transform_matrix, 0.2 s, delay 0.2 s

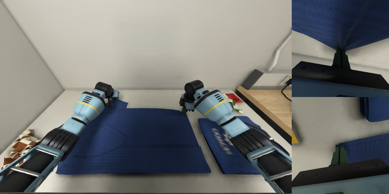R 585 -253 865, 1 0 -100, -100 -3 -1, 2. L 727 246 868, 55 2 -83, -1 100 1, 3. Base. Head 0 42. Camera 165 0 1380, 74 0 -67, 0 -100 0
right matrix: 0.026 -1.000 0.009 0.585 -1.000 -0.026 0.003 -0.253 -0.003 -0.009 -1.000 0.865; gripper: 0.002
left matrix: -0.834 -0.012 0.552 0.727 -0.004 1.000 0.015 0.246 -0.552 0.011 -0.834 0.868; gripper: 0.003
base: 0.000 0.000 0.000
head: 0.001 0.732

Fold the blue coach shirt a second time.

right matrix: 0.018 -0.999 0.030 0.579 -1.000 -0.018 0.002 -0.253 -0.002 -0.030 -1.000 0.869; gripper: 0.000
left matrix: -0.847 -0.012 0.532 0.709 -0.008 1.000 0.011 0.246 -0.532 0.005 -0.847 0.884; gripper: 0.000
head: -0.001 0.732
